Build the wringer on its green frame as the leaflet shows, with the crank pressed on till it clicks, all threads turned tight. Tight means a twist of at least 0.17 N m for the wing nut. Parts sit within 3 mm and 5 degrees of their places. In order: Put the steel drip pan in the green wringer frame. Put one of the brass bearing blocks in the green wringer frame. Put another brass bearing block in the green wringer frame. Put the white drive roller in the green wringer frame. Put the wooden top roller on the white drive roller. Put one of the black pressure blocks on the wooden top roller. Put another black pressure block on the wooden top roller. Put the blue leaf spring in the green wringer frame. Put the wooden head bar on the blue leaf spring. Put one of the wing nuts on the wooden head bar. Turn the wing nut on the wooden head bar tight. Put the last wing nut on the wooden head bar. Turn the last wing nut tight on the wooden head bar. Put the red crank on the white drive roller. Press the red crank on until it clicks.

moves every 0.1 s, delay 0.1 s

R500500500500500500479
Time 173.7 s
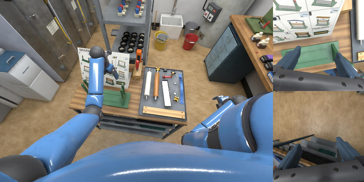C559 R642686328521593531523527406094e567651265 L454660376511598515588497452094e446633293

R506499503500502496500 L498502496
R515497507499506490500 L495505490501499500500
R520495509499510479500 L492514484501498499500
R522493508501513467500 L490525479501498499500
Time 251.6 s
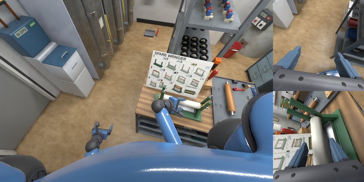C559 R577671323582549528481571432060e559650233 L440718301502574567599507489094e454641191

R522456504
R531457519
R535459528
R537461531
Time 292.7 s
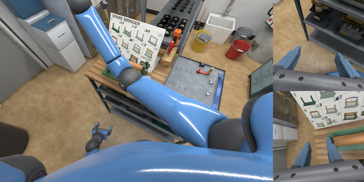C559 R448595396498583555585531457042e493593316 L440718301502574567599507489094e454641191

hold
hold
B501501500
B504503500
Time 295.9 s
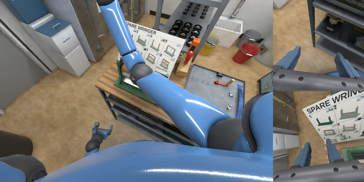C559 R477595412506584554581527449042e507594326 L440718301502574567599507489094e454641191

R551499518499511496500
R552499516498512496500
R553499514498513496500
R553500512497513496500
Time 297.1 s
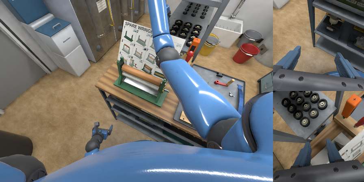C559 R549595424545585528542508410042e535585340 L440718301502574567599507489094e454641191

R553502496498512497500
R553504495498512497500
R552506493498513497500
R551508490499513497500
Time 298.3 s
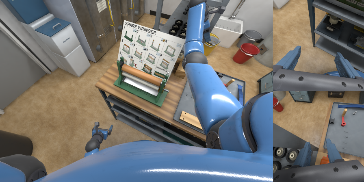C559 R614613407562578491485501401042e565593338 L440718301502574567599507489094e454641191

R538527474499513498500
R537527474499512498500
R535528474499511498500
R535529474499510498500
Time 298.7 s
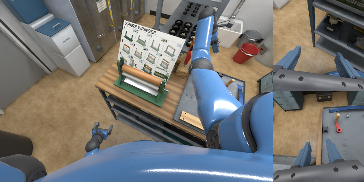C559 R631625395562576479467500406042e573599333 L440718301502574567599507489094e454641191

R534531475500509498500
R533532477500507499500
R530533479499504500500
R526533482499503500500
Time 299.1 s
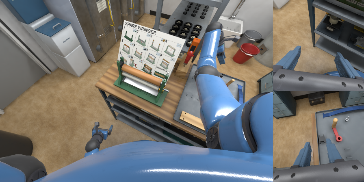C559 R644638386560575472458500409042e579603329 L440718301502574567599507489094e454641191

R518529487
R511522493
R505513497
hold
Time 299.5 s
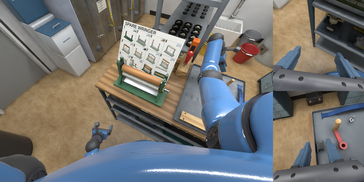C559 R651650381560574470456500410042e583606326 L440718301502574567599507489094e454641191

hold
hold
R501506498
R502514497500499499500
R504519497
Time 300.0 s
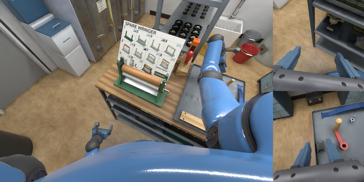C559 R652652381560574470456500410042e583607325 L440718301502574567599507489094e454641191

R505519497
R504515498
R502510499
R501504500
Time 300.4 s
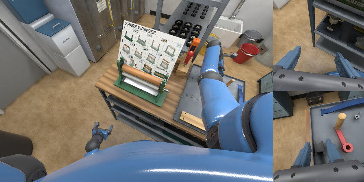C559 R653659380561574471456500410042e584607325 L440718301502574567599507489094e454641191

R500501500
hold
hold
R500499500501500500460
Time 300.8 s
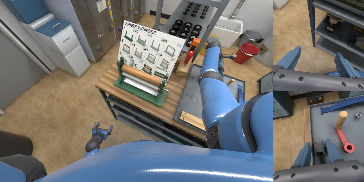C559 R654660380561574471457500410042e584607325 L440718301502574567599507489094e454641191

R500499500501500500460
R500500500500500500460
hold
R500500500500500500463
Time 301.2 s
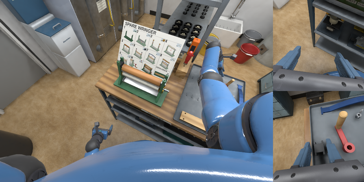C559 R654660380561574471457501410037e584607325 L440718301502574567599507489094e454641191

hold
R500498499
R500491499
R500482500
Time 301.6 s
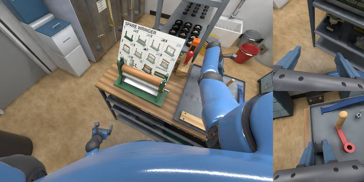C559 R654660380561574471457501410026e584607325 L440718301502574567599507489094e454641191

R500472500
R500466500
R500467499
R500473499
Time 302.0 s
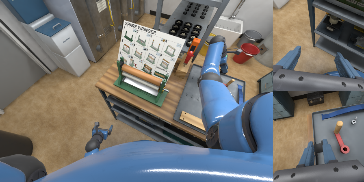C559 R654649380561574472457501410026e584608324 L440718301502574567599507489094e454641191

R500485500
hold
hold
hold
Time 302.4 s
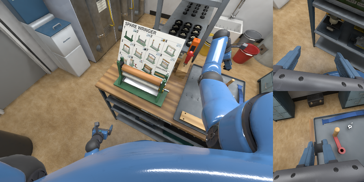C559 R654642380561574471457501410026e584607325 L440718301502574567599507489094e454641191

R500499500
R500498500 L500499500
R500495500e500495500 L500495500e500495500
R500490500e500489500 L500490500e500489500
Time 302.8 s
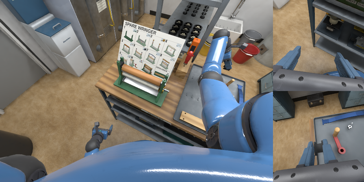C559 R654641380561574471457501410026e584607325 L440717301502574567599507489094e454641191

R500485499e500484500 L500485500e500484500
R500480499e500481500 L500481500e500481500
R500476499e500479500 L500477500e500479499
R499473500e500478501 L500473499e501478498
